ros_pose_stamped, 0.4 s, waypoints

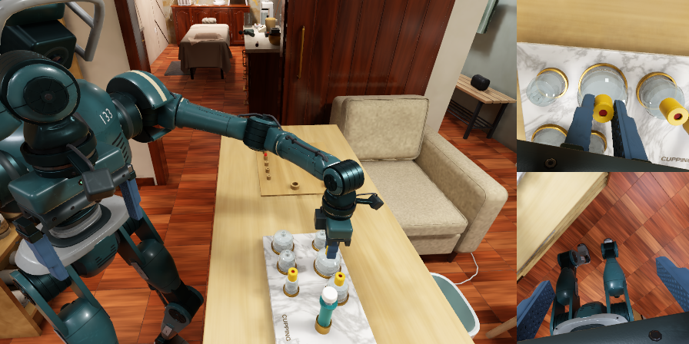R 341 -142 331, 0 0 -100, 0 -100 0, 110. L 591 211 89, 2 2 -100, 42 -91 -1, 20. Base. Camera 667 -290 637, -39 72 -57, 88 48 0
right_pose: {position: {x: 0.3414, y: -0.1417, z: 0.3310}, orientation: {x: -1.000, y: 0.001, z: 0.000, w: 0.001}}
right_gripper: {position: 0.1100}
left_pose: {position: {x: 0.5907, y: 0.2114, z: 0.0887}, orientation: {x: -0.976, y: -0.216, z: -0.010, w: 0.006}}
left_gripper: {position: 0.0196}
base: {forward: 0.0000, left: 0.0000, turn_left: 0.000}

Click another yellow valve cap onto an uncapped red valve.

right_pose: {position: {x: 0.3416, y: -0.1417, z: 0.3307}, orientation: {x: -1.000, y: 0.000, z: 0.000, w: 0.001}}
left_pose: {position: {x: 0.5907, y: 0.2115, z: 0.0846}, orientation: {x: -0.976, y: -0.217, z: -0.016, w: 0.009}}
left_gripper: {position: 0.0097}
base: {forward: -0.0004, left: 0.0001, turn_left: 0.000}
